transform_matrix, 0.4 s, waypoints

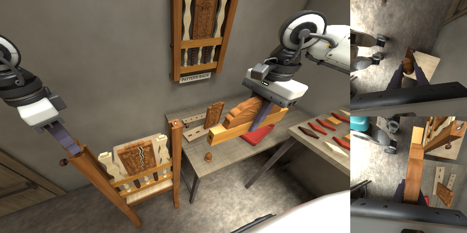R 345 -361 398, 0 0 -100, 100 4 0, 23. L 466 179 382, 0 0 -100, 87 50 0, 36. Base. Head -20 41. Camera 149 -29 696, 70 -26 -66, -34 -94 0
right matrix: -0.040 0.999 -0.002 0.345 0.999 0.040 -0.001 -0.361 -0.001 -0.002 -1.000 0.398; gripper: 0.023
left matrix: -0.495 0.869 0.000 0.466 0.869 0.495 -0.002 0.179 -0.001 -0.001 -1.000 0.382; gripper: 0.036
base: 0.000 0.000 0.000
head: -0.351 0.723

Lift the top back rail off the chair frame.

right matrix: -0.040 0.999 -0.001 0.345 0.999 0.040 0.000 -0.361 0.000 -0.001 -1.000 0.400; gripper: 0.014
left matrix: -0.491 0.871 0.002 0.466 0.871 0.491 -0.003 0.179 -0.003 0.000 -1.000 0.383; gripper: 0.056
base: 0.000 0.000 -0.001
